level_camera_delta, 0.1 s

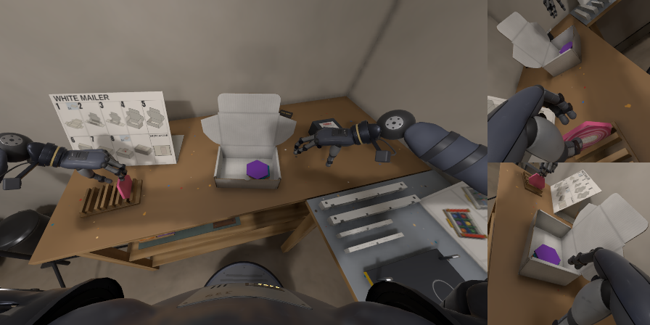R 238 430 362, -19 98 8, -91 -21 35, 96, tips 15 -12 123, 24 106 124, 6 107 125, -10 41 66, -22 39 60. L -439 470 300, 14 99 4, -95 14 -29, 28, tips 15 -25 124, 24 -68 125, 6 -67 125, -10 -40 66, -21 -39 60. Base. Head 1 52. Camera 588, 0 79 62, 100 0 0

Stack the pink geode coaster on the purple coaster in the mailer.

R501500500t500501500i500500500m500499500r500500500l500500500 L500527500500500500496t500498500i500502500m500501500r500500499l500499500 B500500500
